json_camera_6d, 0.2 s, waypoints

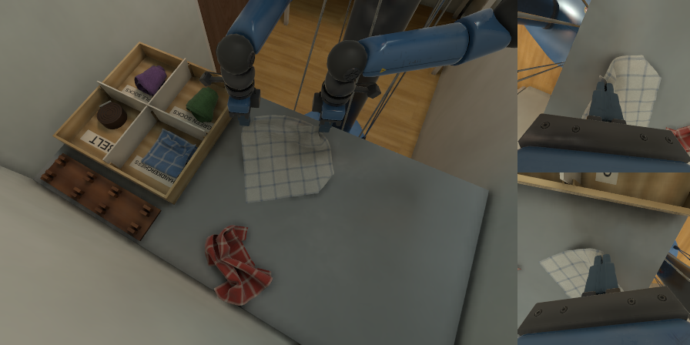R -39 -147 727, 4 41 91, 14 -90 41, 2. L 182 -127 712, 4 41 91, -13 90 -41, 2. Base. Camera 731, -4 -37 -93
{"right": {"position": [-0.039, -0.147, 0.727], "rotation": [-0.990, -0.112, 0.090, 0.139, -0.904, 0.405], "gripper": 0.002}, "left": {"position": [0.182, -0.127, 0.712], "rotation": [0.991, 0.101, -0.088, -0.129, 0.905, -0.406], "gripper": 0.002}, "base": [0.000, 0.000, 0.000]}

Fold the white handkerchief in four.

{"right": {"position": [-0.041, -0.153, 0.701], "rotation": [-0.991, -0.100, 0.086, 0.127, -0.898, 0.420], "gripper": 0.000}, "left": {"position": [0.179, -0.129, 0.684], "rotation": [0.992, 0.095, -0.088, -0.124, 0.898, -0.421], "gripper": 0.000}, "base": [0.000, 0.000, 0.000]}
